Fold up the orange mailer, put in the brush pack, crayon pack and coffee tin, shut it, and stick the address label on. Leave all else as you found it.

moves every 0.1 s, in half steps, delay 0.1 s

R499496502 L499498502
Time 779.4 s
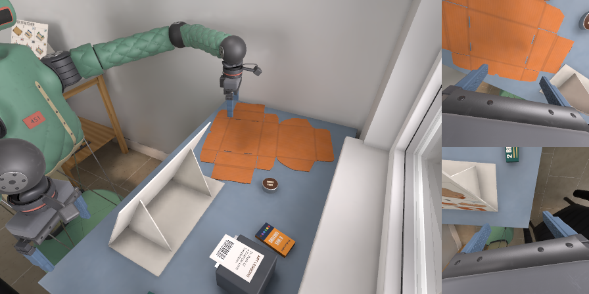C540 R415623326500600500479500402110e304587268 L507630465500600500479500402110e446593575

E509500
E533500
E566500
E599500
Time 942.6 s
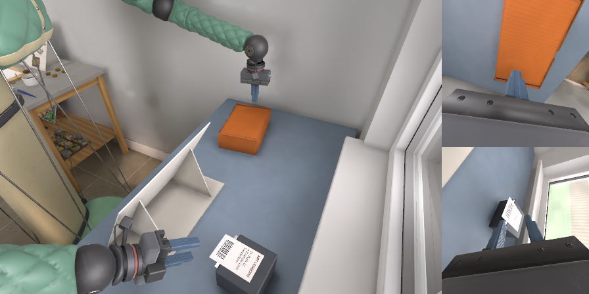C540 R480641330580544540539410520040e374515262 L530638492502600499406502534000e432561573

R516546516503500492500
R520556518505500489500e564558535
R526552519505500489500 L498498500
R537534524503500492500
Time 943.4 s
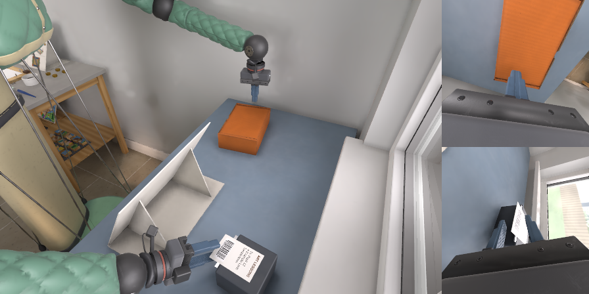C540 R493655338584534543530406516040e390531272 L530638492502600499406502534000e432561573

R504490504500500500460
R500490500
R498490500
hold
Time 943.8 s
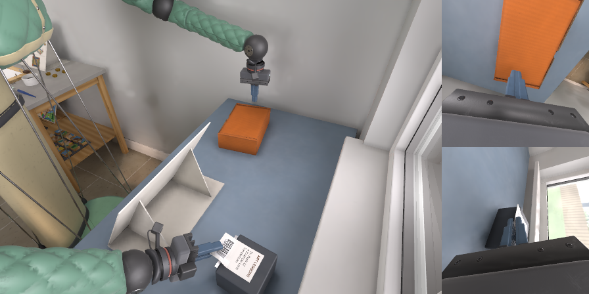C540 R494654338584534543530406515002e390530272 L530638492502600499406502534000e432561573

R498492502
R496474502
R496452500
R494442499e490470487
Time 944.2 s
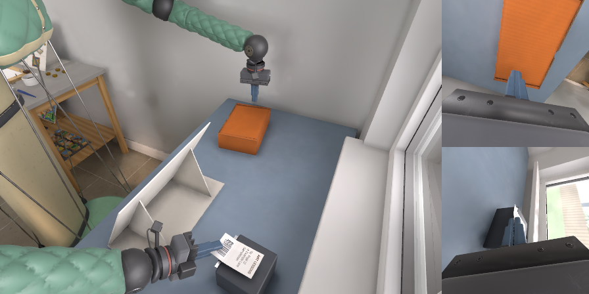C540 R494649338584534543530406516000e388527270 L530638492502600499406502534000e432561573

R492442501
R496440500
R498440500
R508422497
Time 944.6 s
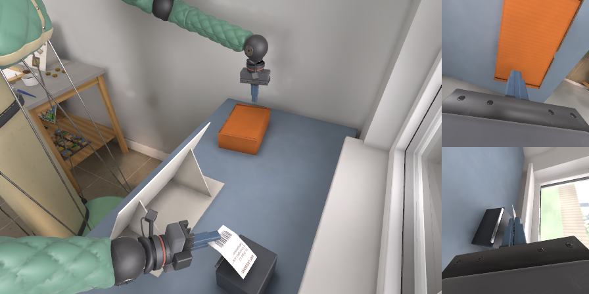C540 R493638338584534543531406516000e382519266 L530638492502600499406502534000e432561573

R519410504500498500500
R531416529498496502500
R541436560498494502500e533488508
R543456582
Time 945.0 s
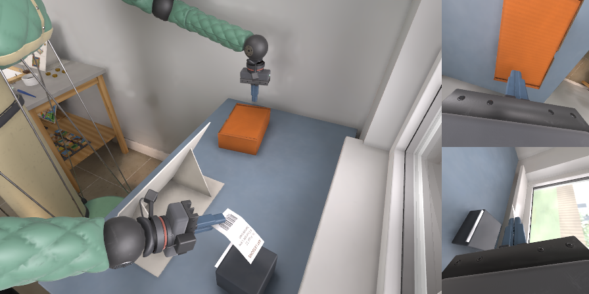C540 R500620343582536544531407517000e380513264 L530638492502600499406502534000e432561573

R545470594498496500500
R543478594498496502500
R539480594500496502500e578510535
R535482599498496500500e587508543
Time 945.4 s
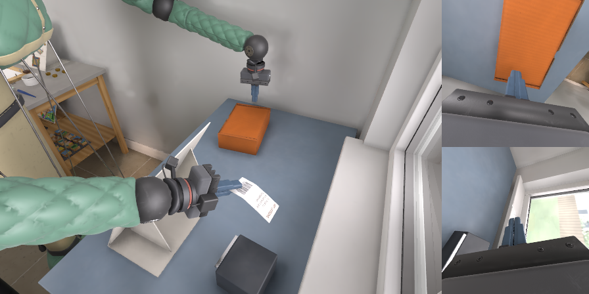C540 R509615361581537546532407519000e393515270 L530638492502600499406502534000e432561573

R535484601498496500500e590510548
R535488599498496502500e588512552
R535490597498496502500e589508556
R535490599e592504562
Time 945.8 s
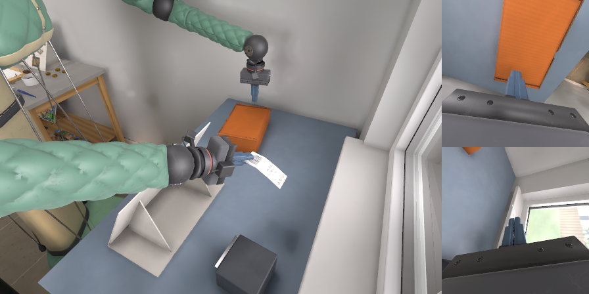C540 R518613382579538548532408521000e411516279 L530638492502600499406502534000e432561573

R533490597498496502500e588502565
R533490597e586500569
R533490601498496502500e587500575
R535490601e583504579
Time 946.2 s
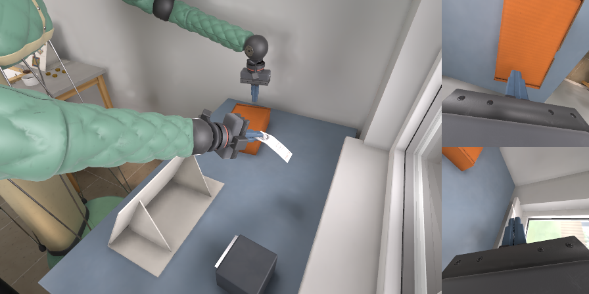C540 R527612407576540551533408523000e429514293 L530638492502600499406502534000e432561573

R533490597498498500500e577502580
R533490599498496500500e574502582
R533488597500496502500e570500585
R527492598500496502500e566500587
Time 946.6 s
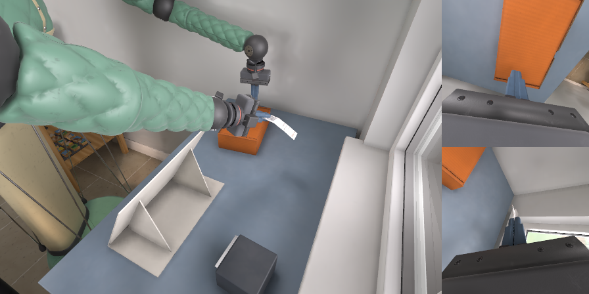C540 R534610425575541552533409524000e444513309 L530638492502600499406502534000e432561573

R517496601498496502500
R499506603
R477516601498496502500e546520583
R459526587498496502500e537524576
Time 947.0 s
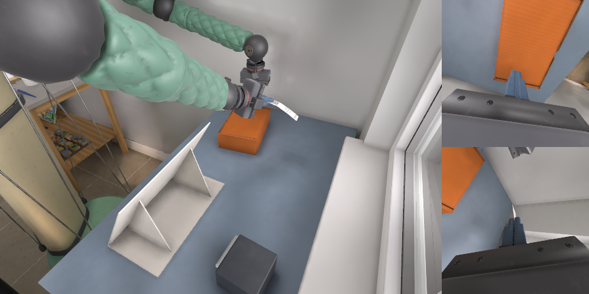C540 R536612448573542554534409525000e455514326 L530638492502600499406502534000e432561573

R451532580498496500500e528534569
R440542573498496500500e519546560
R435548566498496502500e512554555
R430552560e510552555
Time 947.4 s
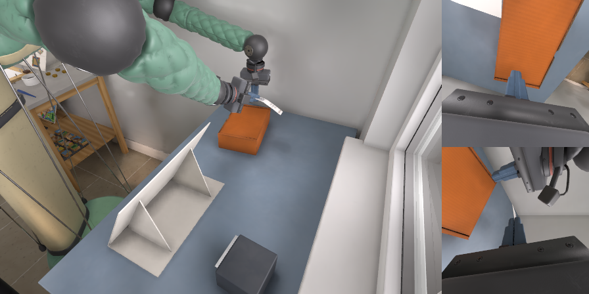C540 R525620465571544556534410528000e459522337 L530638492502600499406502534000e432561573

R430554558500496502500
R430554558
R436550554498498500500
R461528533498498500500e504528538
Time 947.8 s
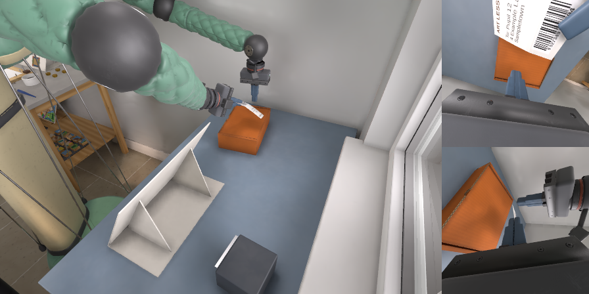C540 R511633478569545557535411529000e459533347 L530638492502600499406502534000e432561573

R487506510
hold
hold
hold
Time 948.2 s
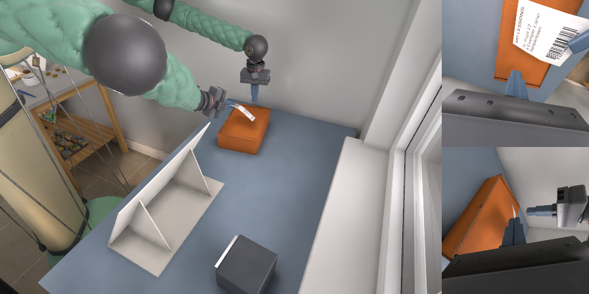C540 R508635481568545557535411530000e460534349 L530638492502600499406502534000e432561573

hold
R496498496 L498496498
L498496496
hold
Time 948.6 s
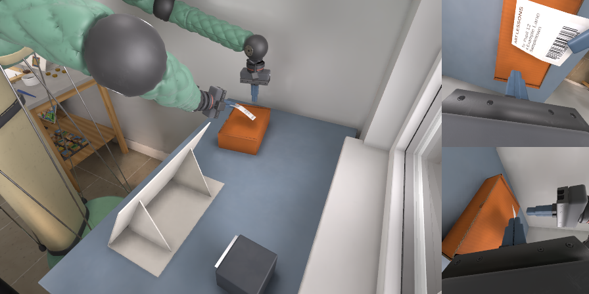C540 R507635480568546557535411530000e460534349 L530638492502600499406502534000e432561573

R498496498
hold
hold
R500518498500500502500
R502540498498500502500 L496498496
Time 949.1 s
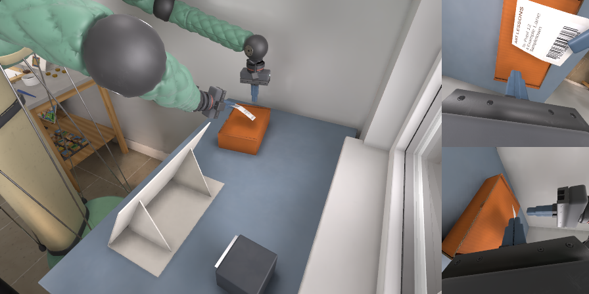C540 R507636480568546557535411530000e459535349 L530638492502600499406502534000e432561573

R500548498498500502500e495534523 L489508477
R502546498498500504500e497528525 L483518456
R500546496496500504500e496528523 L478526446
R500544496e495530523 L478530448
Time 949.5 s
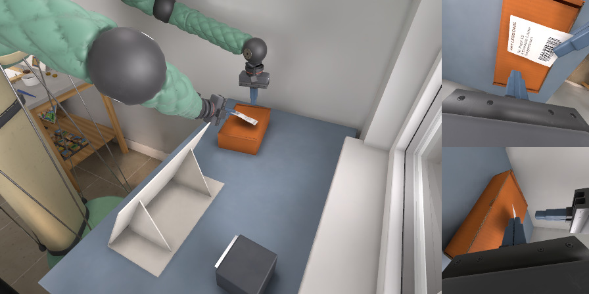C540 R508647480567548557537413531000e458541352 L528641486502600499406502534000e433564568

R500526498498500502500e496520517 L484542464
R498506498500500502510e499510510 L492550481
R498496500500500500509 L495540492
R498494500500500500512 L498526498
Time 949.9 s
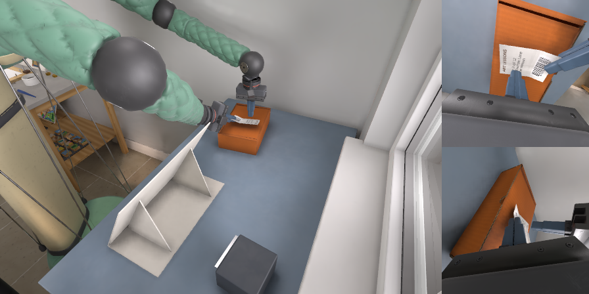C540 R508652480566550556538413532001e458543353 L525651479502600499406502534000e432569563

R498492500 L498520500
R498492500 L496520500
R498492500 L498510500
R494494497
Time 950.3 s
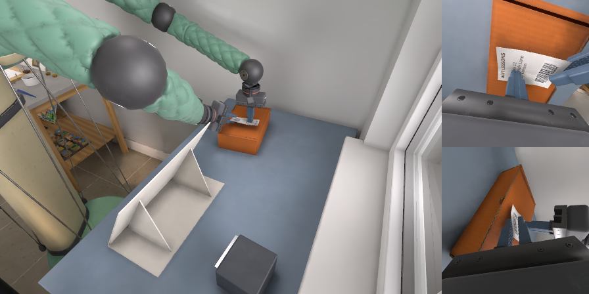C540 R508651480566550556539413532012e458542353 L525656479502600499406502534000e432570562

R480494482 L498502498
R466494468498500502496
R467494453491500509500
R474496447486500516492e510454479
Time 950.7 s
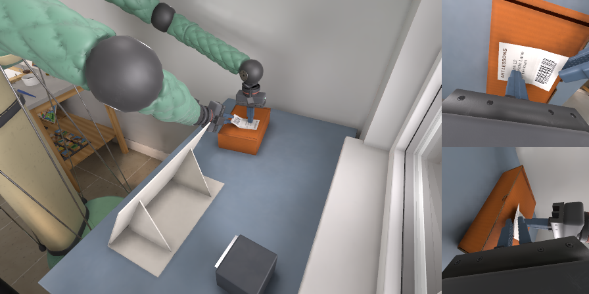C540 R503650475565552555540415533007e457539348 L525656479502600499406502534000e432570562

R482498446480500522500e512450485
R486502447479500525500e515446490
R490508469488498515500e510472501
R497516490495500507500
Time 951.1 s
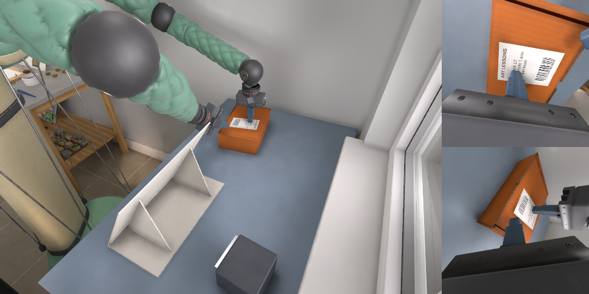C540 R500650464556568547552426544000e459529344 L525656479502600499406502534000e432570562

R498524498498500502500
R498520500
R498512498
hold
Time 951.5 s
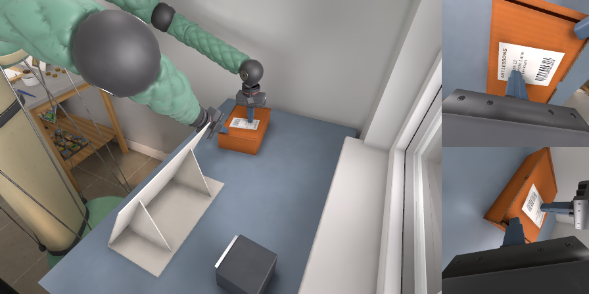C540 R500655463555569547553428544000e459532344 L525656479502600499406502534000e432570562

R498504500
hold
hold
L498492498
L494484497500498500500
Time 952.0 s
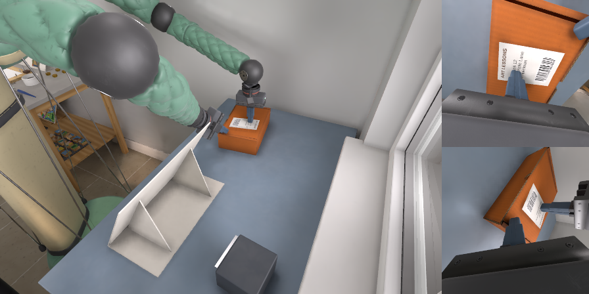C540 R500655463555569547553427544000e459532344 L525656479502600499406502534000e432570562

L472484487500494500500
L453492479500490500500
L464506486500492500500
L485514496500496500524
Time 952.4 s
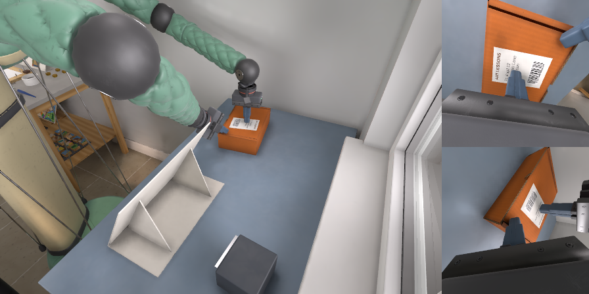C540 R500655463555569547553427544000e459532344 L519654476502600499404502530000e429572564

L498512500
hold
hold
hold
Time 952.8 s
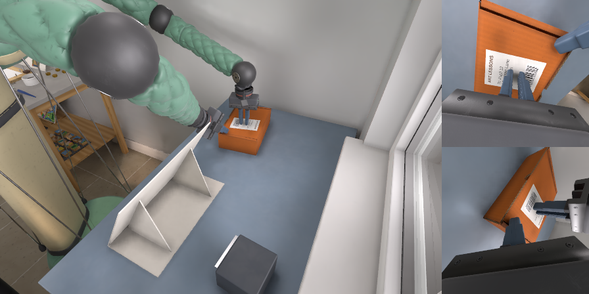C540 R500655463555569547552427544000e459532344 L518656476502600499404502529023e429572563

hold
L498502500500500500524
hold
hold
